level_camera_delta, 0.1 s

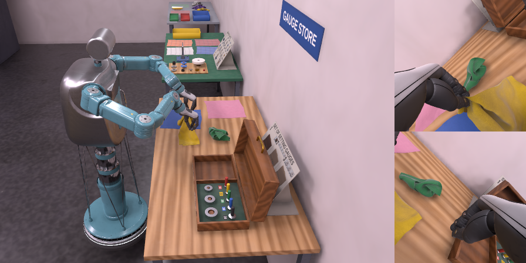R -30 967 1567, 0 100 0, 100 0 5, 0, tips 14 40 124, 23 47 125, 6 50 125. L -41 968 1776, 0 100 1, -100 0 -5, 0, tips 14 -38 126, 23 -50 126, 8 -50 126. Base. Camera 1143, 0 53 84, 100 0 0

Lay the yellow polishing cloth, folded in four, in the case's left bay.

Rt500502499i500502500m501499500 L497499500t503474489i497512495m497512494 B502500500
